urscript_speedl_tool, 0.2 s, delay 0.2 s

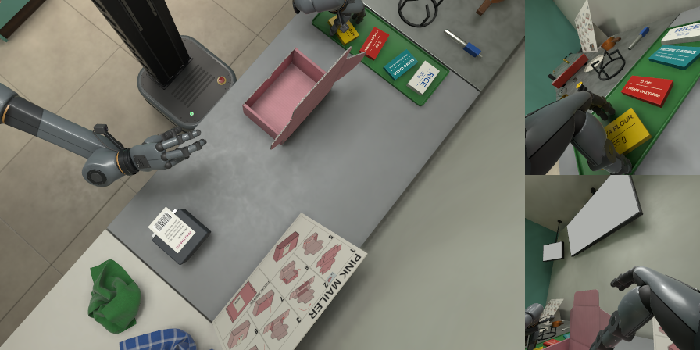R -175 748 197, 77 34 54, 58 -73 -37, 96, tips 17 -13 122, 29 102 125, 6 107 125, -13 40 67. L 277 986 632, 0 100 -2, -84 -2 -54, 79, tips 16 2 123, 28 -94 124, 6 -94 125, -13 -41 67. Base. Camera 1011, 1 99 13, 100 -1 0

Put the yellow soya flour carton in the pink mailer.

speedl(in_tool([0.000, 0.000, 0.000, 0.00, 0.00, 0.00]), a=5) # right
rq_move(0) # right
set_thumb([0.000, 0.000, 0.000]) # right
set_index([0.000, 0.000, 0.000]) # right
set_middle([0.000, 0.000, 0.000]) # right
set_ring([0.000, 0.000, 0.000]) # right
speedl(in_tool([0.000, -0.001, -0.028, 0.00, 0.00, 0.00]), a=5) # left
rq_move(64) # left
set_thumb([-0.004, -0.013, 0.003]) # left
set_index([0.000, 0.029, 0.003]) # left
set_middle([0.000, 0.013, 0.000]) # left
set_ring([0.000, 0.000, 0.000]) # left
set_base([0.000, 0.000, 0.00])
